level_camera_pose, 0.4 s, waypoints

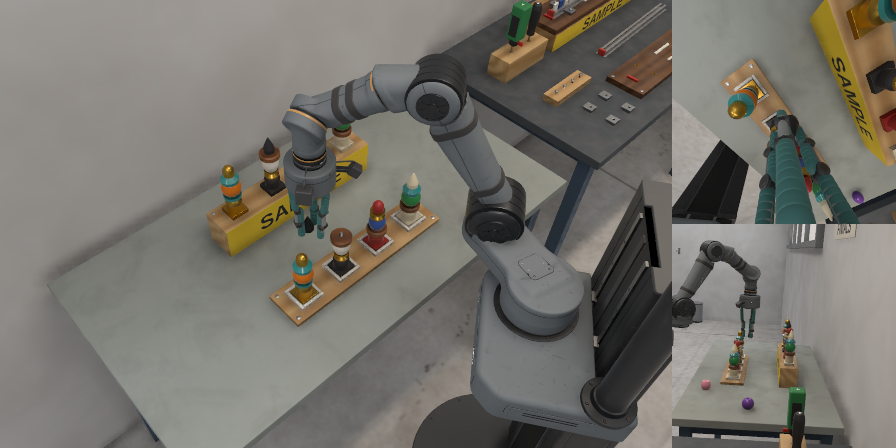R -52 1023 863, -1 100 0, -78 -1 63, 31. Base. Camera 2027, 0 76 65, 100 0 0
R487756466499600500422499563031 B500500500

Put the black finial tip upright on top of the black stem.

R495754466500600500407500538026
